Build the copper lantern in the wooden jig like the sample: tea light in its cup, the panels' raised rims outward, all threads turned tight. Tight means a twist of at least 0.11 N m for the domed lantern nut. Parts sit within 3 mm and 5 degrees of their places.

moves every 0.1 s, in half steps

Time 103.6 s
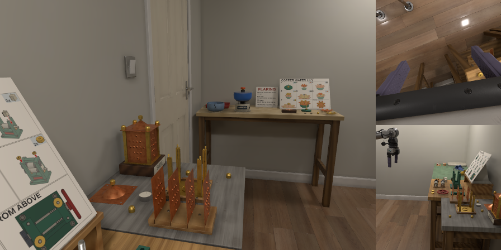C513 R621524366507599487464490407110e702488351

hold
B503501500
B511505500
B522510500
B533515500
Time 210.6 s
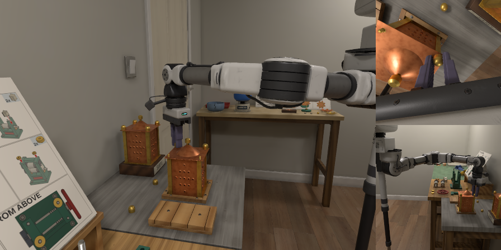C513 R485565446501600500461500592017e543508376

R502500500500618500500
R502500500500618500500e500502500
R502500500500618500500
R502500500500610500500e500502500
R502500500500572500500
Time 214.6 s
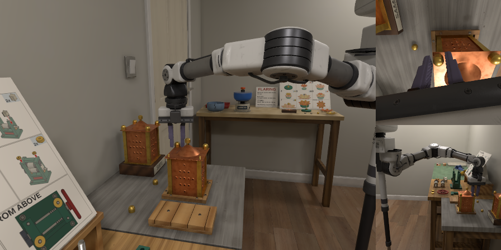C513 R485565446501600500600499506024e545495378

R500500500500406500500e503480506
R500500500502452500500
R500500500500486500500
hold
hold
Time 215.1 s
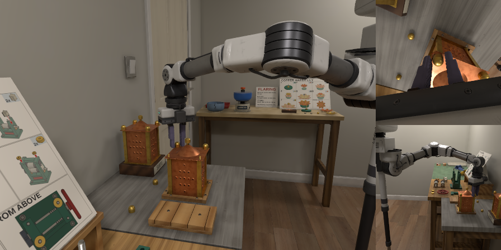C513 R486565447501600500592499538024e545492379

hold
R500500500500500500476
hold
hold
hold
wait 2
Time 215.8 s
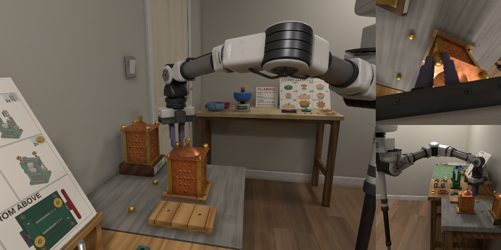C513 R486565447501600500592499538017e545492379

R500500500500526500500
R500500500500570500500
R500500500500604500500e497518494
R500500500502616500500
R500500500502618500500e499516494
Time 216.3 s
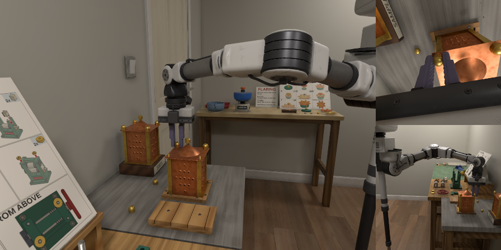C513 R486565447501600500594499467017e544496378

R500500500500618500500
R500500500500618502500e498518496
R500500500500618500500
R500500500500618500500e500514496
R500500500500618500500
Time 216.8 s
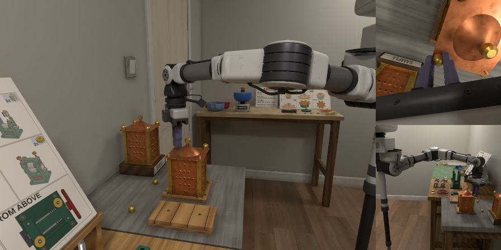C513 R486565446501600500519500402017e544501377

R500500500500618500500e500514496
R500500500502618500500e500512496
R500500500502618500500
R500500500500618500500e500512498
R500500500500618500500
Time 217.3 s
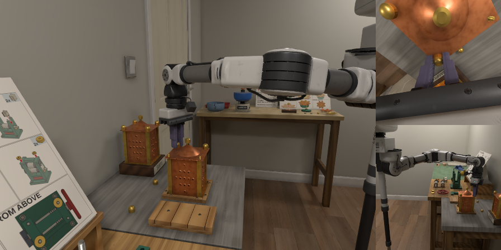C513 R486565446501600500425501434017e544504376

R500500500500618500500e500510498
R500500500500620502500
R500500500500620502500e500508498
R500500500500618500500
R500500500500618500500e500504500
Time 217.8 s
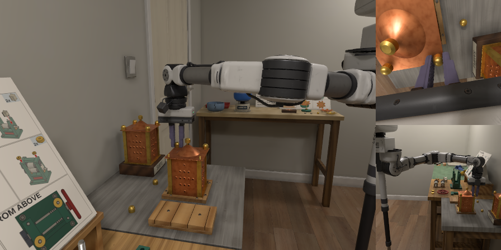C513 R486565446501600500405501532016e543507376

R500500500500618500500
R500500500500618500500e500510498
R500500500500618500500e500510498
R500500500500618500500
R500500500500618500500e500506500
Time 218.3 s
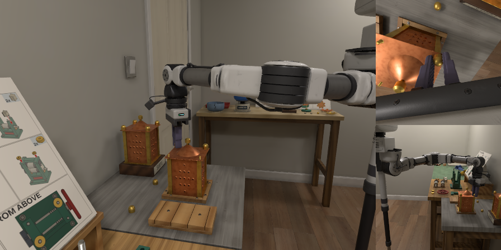C513 R486565447501600500470500595016e543510376

R500500500500618500500
R500500500500618500500e500502500
R500500500500618500500
R500500500500594500500
R500500500500550500500
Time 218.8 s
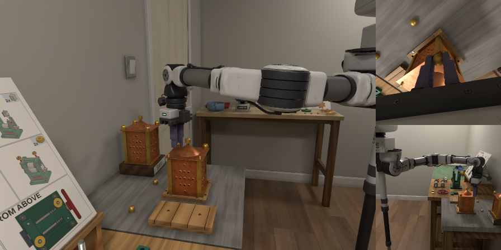C513 R486565447500600500566500575016e543511376

Re502498498
hold
hold
R500500500500500500510
R500500500500500500507
hold
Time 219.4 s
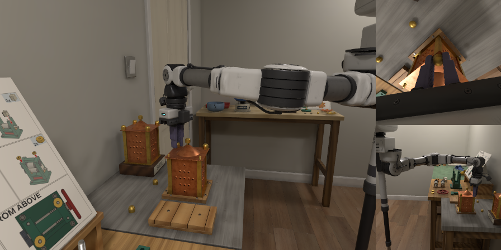C513 R486565447500600500568500573016e543511376

hold
hold
hold
R500500500500474500500
R500500500500430500500e502496498
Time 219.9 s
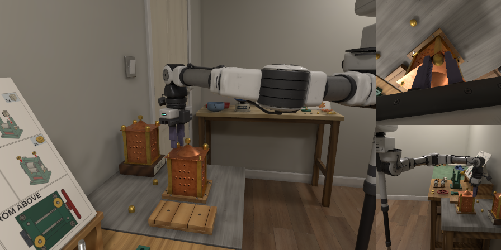C513 R486565447500600500558500581023e543511376

R500500500500396500500e502488500
R500500498500382500500
R500500500500380500500e500496500
R500498500502380500500e500490500
R500498502500380500500
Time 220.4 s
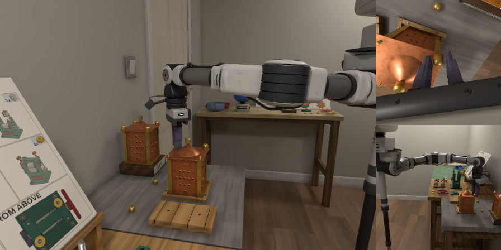C513 R486565447500600500470500595023e543509376

R500500500500380500500e500490502
R500500500500380500500
R500500498500380500500e502494498
R500500500500380498500e500488502
R500500500500380498500
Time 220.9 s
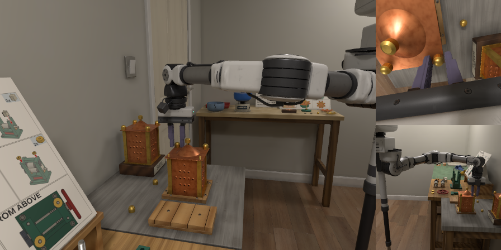C513 R486565446501600500402501520023e543507376

R500500502500380500500e500490502
R500500500500382500500
R500500500500382500500e502488500
R500500500500380500500
R500500500500380500500e502482502
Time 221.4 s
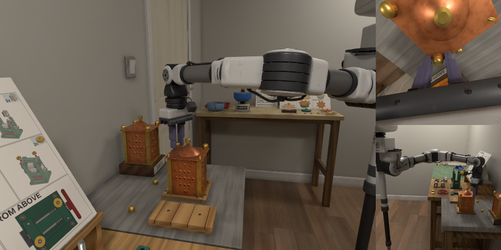C513 R486565446500600500442500418023e544504376

R500500500500380498500
R500500500500406498500
R500500500500450500500
hold
hold
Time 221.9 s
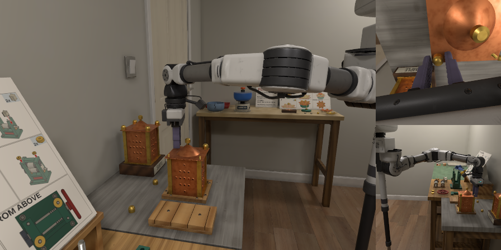C513 R486565446501600500492500400023e544503376

hold
R500500500500500500477
hold
hold
hold
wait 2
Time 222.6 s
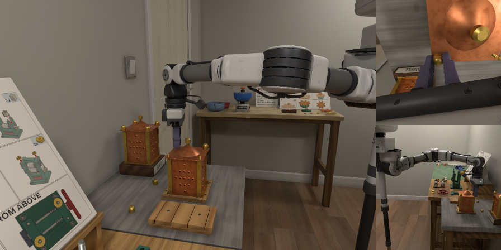C513 R486565446500600500492500400017e544503376

R500500500500526500500e500498500
R500500500500572500500
R502500500500606500500e500508498
R502500500500618500500
R502500500500620500500e500510498
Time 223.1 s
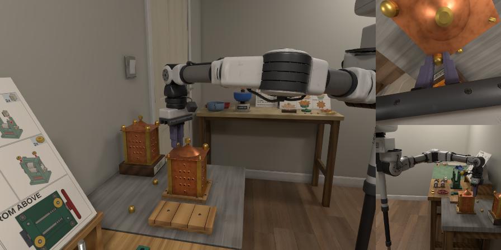C513 R486565447501600500435500424017e544504376

R502500500500620500500
R502500500500620500500e500510498
R502500500500620500500
R502500500500620500500e500508498
R500500500500620500500
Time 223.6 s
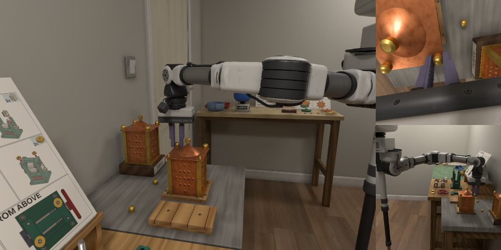C513 R486565447501600500405501530017e543507376

R500500500500622500500e500504500
R500500500500622500500
R500500500500596500500
R500500500502550500500e502500498
hold
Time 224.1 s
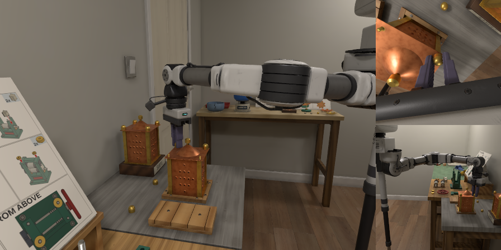C513 R486565447501600500451500587016e543509376

hold
hold
R500500500500530500500
R500500500500558500500
R500500500500574502500
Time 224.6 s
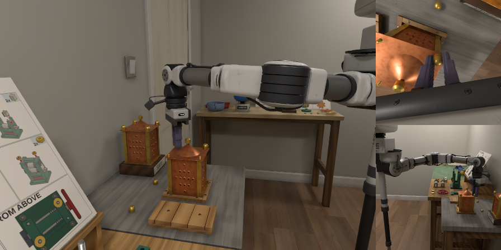C513 R486565447501600500474500597017e543509376

R500500500500570502500e500504498
R500500500500546500500
hold
R502500500500504500500
hold
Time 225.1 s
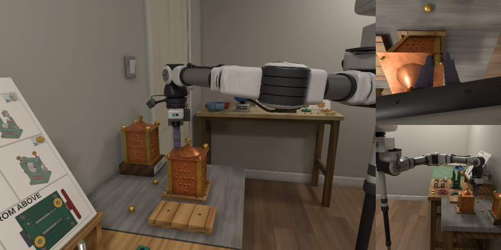C513 R486565447500600500501500600017e543510376

hold
R500500500500528500500
R500500500500558500500e500502500
R500500500500574500500
R500500500500570500500
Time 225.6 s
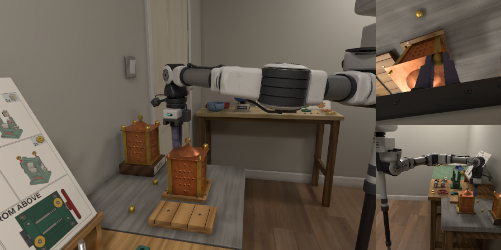C513 R486565447501600500533500594017e543511376

R500500500500544500500e500502500
R500500500500518500500
hold
hold
R500500500500502500517
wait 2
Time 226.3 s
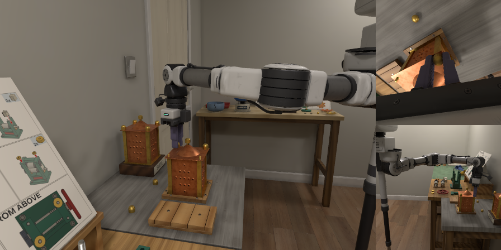C513 R486565447501600500551500586017e543511376

hold
hold
hold
hold
hold
R500478500500498500500
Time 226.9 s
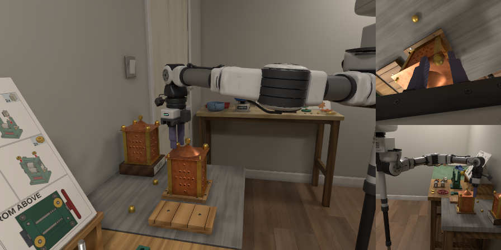C513 R486565447501600500551500586034e543511376

R492458499500492500500
R463452496500468500500e492468521
R433468493500438500500
R417504493500416500500
R421544492500406500500e475520547
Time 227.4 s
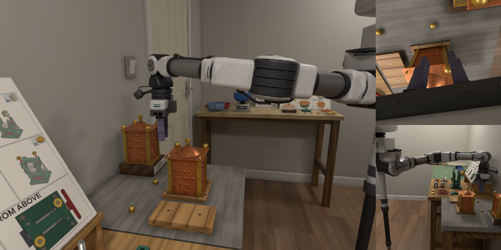C513 R472559445501600500507500600034e540507382

R443580494500406500500e480538534
R465602496500418500500e488546519
R486608500500450500500e495552507
R494600499500480502500e500548500
R498576500500496502500
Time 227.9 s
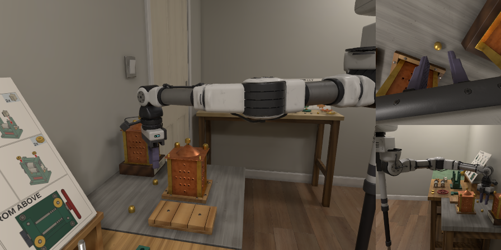C513 R466581445501600500461500592034e537518388

R500556500
R500528502
hold
R500500500
hold
R500504500
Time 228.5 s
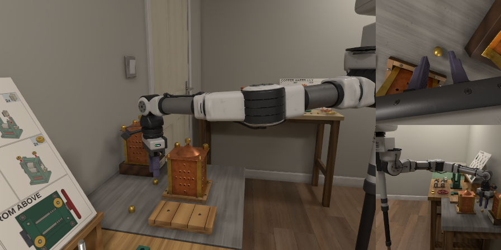C513 R466589445501600500461500592034e537522388

R502520498
R502536498
R500544498
R500538500
R500522500
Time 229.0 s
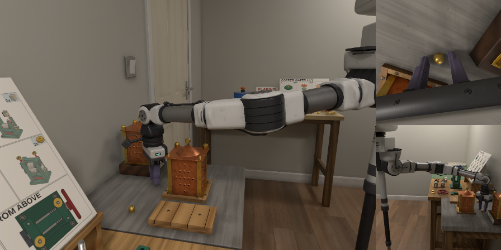C513 R466597444501600500461500592034e537526388

hold
hold
hold
R500500500500500500466
hold
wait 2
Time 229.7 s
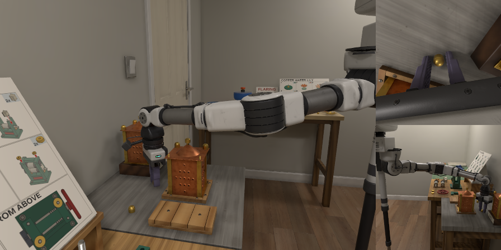C513 R466598444501600500461500592020e537527388

hold
hold
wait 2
R500476500
R500448500
R500416500
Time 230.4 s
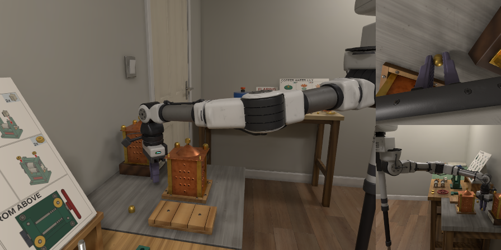C513 R466595444501600500461500592017e537524388

R502402500500496500500e501450492
R504398496500480500500e501444490
R505412491500458500500
R507442489500428498500
R507468489500406498500e507478489
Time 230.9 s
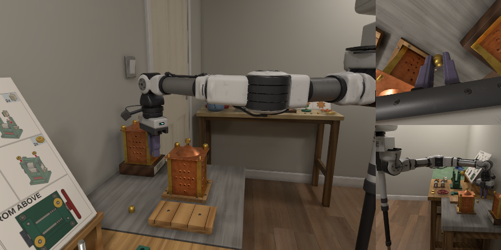C513 R467572443500600500443500582017e538514385

R509484489500396498500
R509488487500394498500
R511488487500394500500e508494483
R510492485500394500500e510490481
R508490485500394500500e510488483
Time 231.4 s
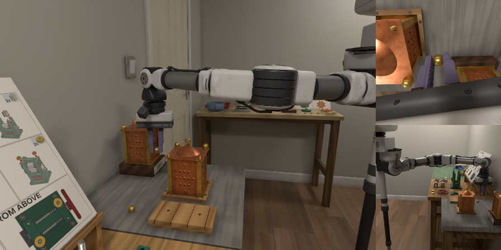C513 R469567440500600500400500495017e540511381

R508490485500394498500e505492489
R511490487500394498500e505492489
R511490487500394498500e510488485
R510492485500394500500e508494485
R508488485500394500500e512490483
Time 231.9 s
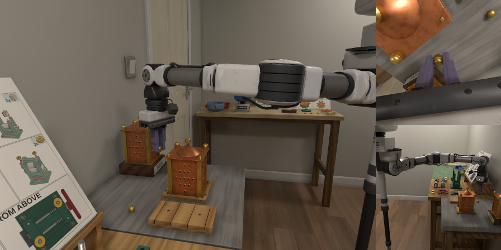C513 R472565436501600500437500422017e542509378

R509490487500394500500e509488487
R509490487500394498500e511486487
R508490485502394498500e510490485
R510490485502394500500e508492485
R511490487500394500500e509490487
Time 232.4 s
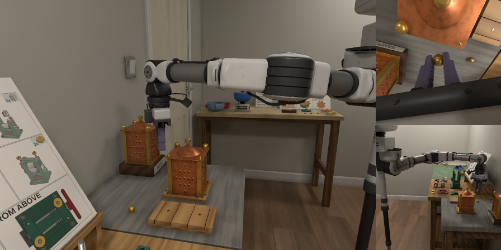C513 R474563433501600501526500403017e544506374

R511490487500394498500e509486489
R511490487500394498500e509488489
R508490485500394500500e511488487
R508490485500394500500e513482487
R510490485500394500500
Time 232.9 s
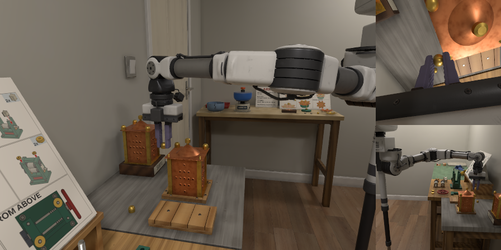C513 R476560429501600500593500463017e547502371

R511488487500400500500
R510490485500408498500e511486489
R510490483500428498500e513482489
R512490483500452500500
R509494489500476500500
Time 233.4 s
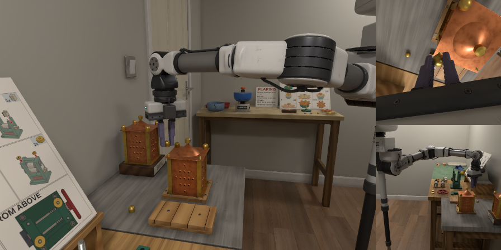C513 R479557425501600500591499541017e550499368

hold
R500500500
R500500500500500500500
hold
R500502500e500508502
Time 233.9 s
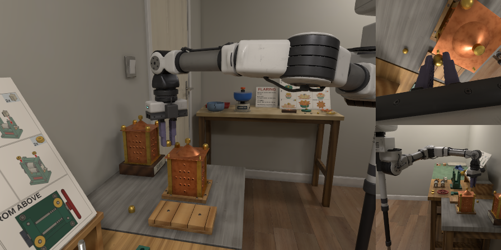C513 R480557424501600501589499545017e551498367

R500512498
R500520498
R500522498
R500524500
R500520500
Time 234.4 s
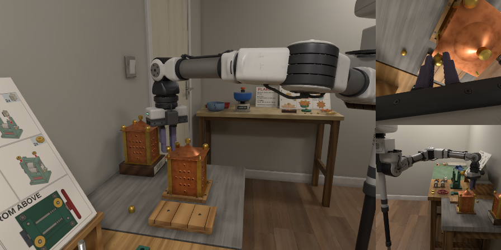C513 R480561424501600500589499545017e551502367

R500518500
R500516500
R500516500
R500510500
R500504500
hold
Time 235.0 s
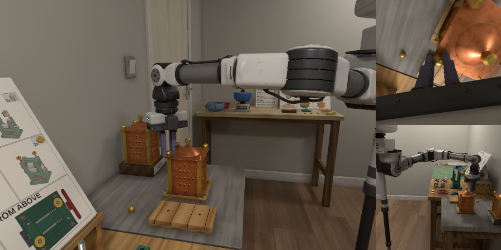C513 R480565424501600500589499545017e551504366

hold
R500504500500548500500e498506500
R500504500500598500500
R500504500500624500500e500512498
R500504500500626500500
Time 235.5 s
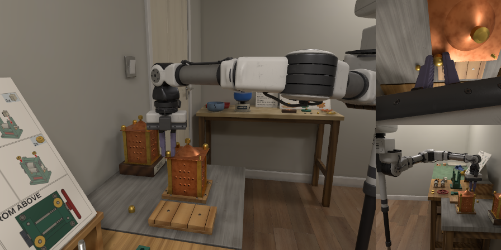C513 R480565424501600500600499493017e550505366

R500504500500626500500e498510500
R500504500500626500500
R500504500500626500500e498510500
R500504500500626500500
R498504500500628500500e502506498
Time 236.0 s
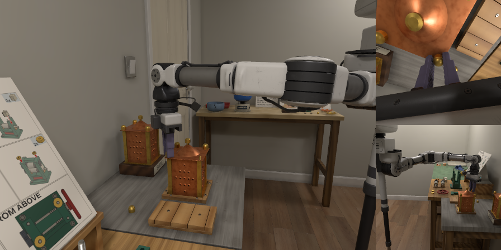C513 R480565424501600500529499404017e550508366

R498504500500628500500
R498504500500626500500e502506498
R498504500500626500500
R498502500500626500500e502506498
R498502500500626500500
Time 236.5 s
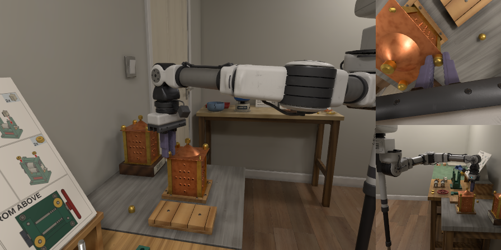C513 R480565423501600499427500431017e550510366

R498502500500626500500e502506498
R498502502500628500500
R498502502500628500500e502506498
R500502502502626500500
R500502502502624500500e502502498
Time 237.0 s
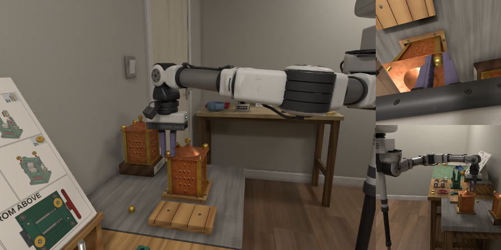C513 R480565423500600500406500535017e550512366

R500502502500624500500
R500502502500626500500e500502500
R500502502500626500500
R500502502502626500500e502504498
R500502502500626500500
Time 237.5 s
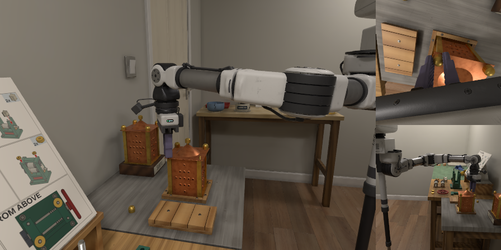C513 R480565423500600500489500599017e550513366

R500502500500626500500e502504498
R500502500500616500500
R500502500500576500500
hold
hold
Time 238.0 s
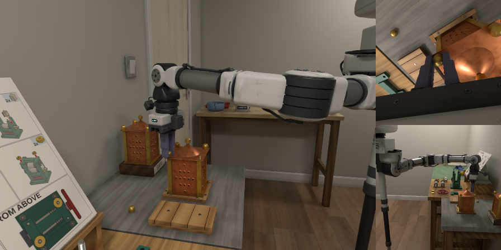C513 R480565424500600500553500585017e550514366

hold
R500502500500500500510
R500502500500500500507
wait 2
R500500500500474500500
R500498500500430498500e502490500
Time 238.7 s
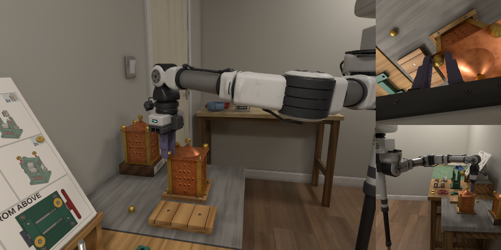C513 R480565424500600500548500588024e550514366

R500498500500396498500
R500498500500384500500
R500500500500382500500e500496500
R500500498500382500500
R500498500500382500500e500492500
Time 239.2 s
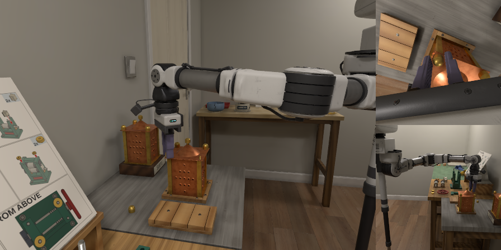C513 R480565423501600500454500589024e550513366

R500498500500382500500
R500498500500382500500e504490498
R500500500500382500500
R500500500500380500500e504492498
R500500500500380500500
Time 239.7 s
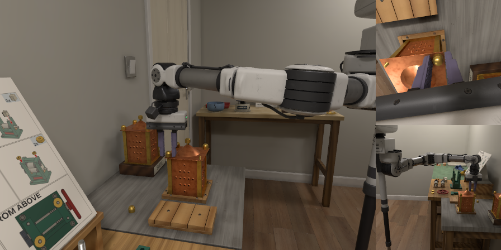C513 R480565424500600500400500505024e550511366

R500500500500382500500e498492502
R500500500502382498500
R500500500502382500500e504490498
R502502500500382500500
R500500500500382500500e502488500
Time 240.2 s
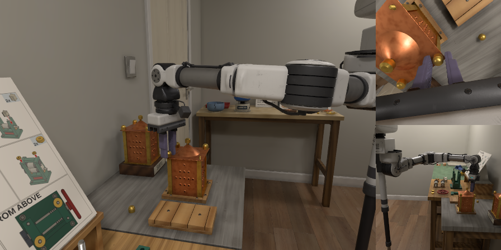C513 R480565423500600500437500422024e550509366

R500500500500382498500
R500500500500382498500e500490502
R500500500500382500500
R500500500500380500500e502488500
R500500500500380500500
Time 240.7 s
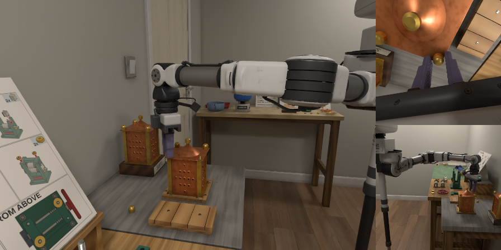C513 R480565423500600500546500411024e550507366

R500500500500382500500e500488502
R500500502500382500500
R500500500500382500500e500488502
R500500500500382500500
R500500500500382500500e502482502
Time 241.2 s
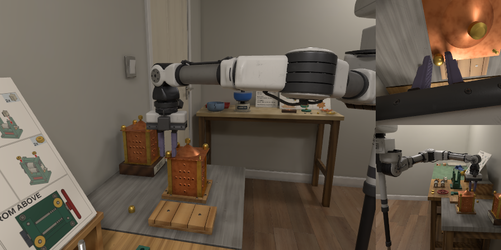C513 R480565423501600500600499495024e550505366

R500500500500382500500
R500500500500406500500
R500500500500450500500
hold
hold
